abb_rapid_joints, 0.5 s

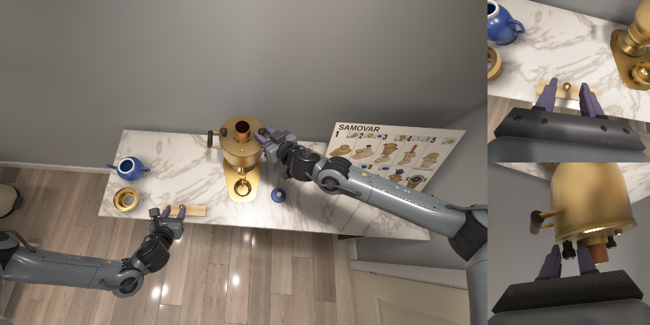R joints 55 39 -92 99 -1 -29 71, 576 -30 254, 68 52 -52, -60 80 1, 32. L joints 37 53 -123 110 59 -52 -118, 330 258 95, 71 3 -71, 4 -100 0, 44. Torso joints 570. Base. Head 5 69. Camera 216 4 917, 36 3 -93, 8 -100 0
T_ROB_R: MoveAbsJ [55.2,39.0,-91.7,99.2,-0.6,-28.9,71.1], vmax, fine, tool0;
T_ROB_R: g_MoveTo 31.9;
T_ROB_L: MoveAbsJ [36.6,52.7,-122.7,110.4,59.5,-51.5,-117.6], vmax, fine, tool0;
T_ROB_L: g_MoveTo 43.5;
Set_torso [569.9];
Set_base [0.0,0.0,0.0];
Set_head [4.6,68.9];

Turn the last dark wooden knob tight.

T_ROB_R: MoveAbsJ [71.8,34.9,-105.8,98.3,-12.3,-30.1,91.0], vmax, fine, tool0;
T_ROB_L: MoveAbsJ [36.6,52.7,-122.6,110.4,59.3,-51.5,-117.5], vmax, fine, tool0;
Set_base [0.0,0.1,0.0];
Set_head [4.5,68.8];
